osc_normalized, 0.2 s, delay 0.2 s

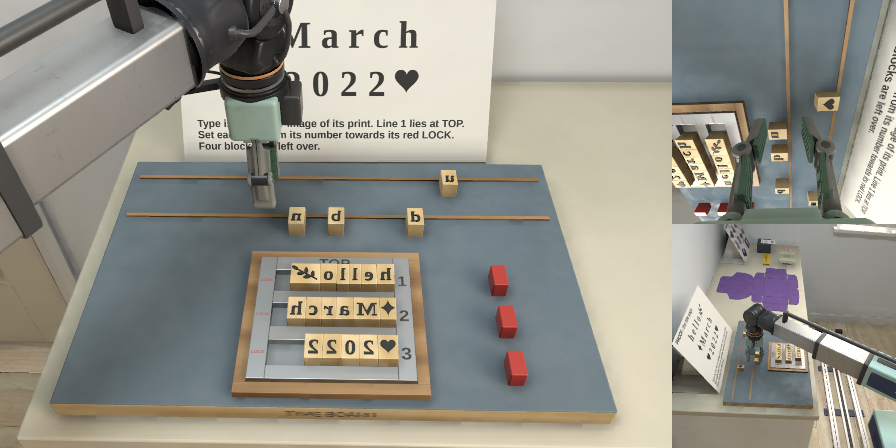R 446 650 89, 0 -1 -100, -1 100 -1, 40. Camera 551 103 584, -3 70 -72, 100 4 -1

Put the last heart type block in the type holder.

[-0.013, 0.038, -0.053, 0.000, 0.000, 0.000, 0.16]
